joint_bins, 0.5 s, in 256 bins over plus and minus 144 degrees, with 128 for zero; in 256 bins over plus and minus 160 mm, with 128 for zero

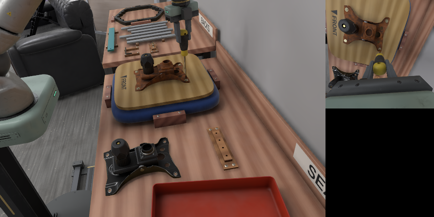R joints -22 44 -13 71 10 66 80, 650 158 264, 0 0 -100, 95 32 0, 31. Torso joints 558. Base. Camera 492 -770 624, 4 81 -58, 99 -13 -11

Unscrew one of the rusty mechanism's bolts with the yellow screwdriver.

121 129 116 129 137 129 180 50 128 128 128 128
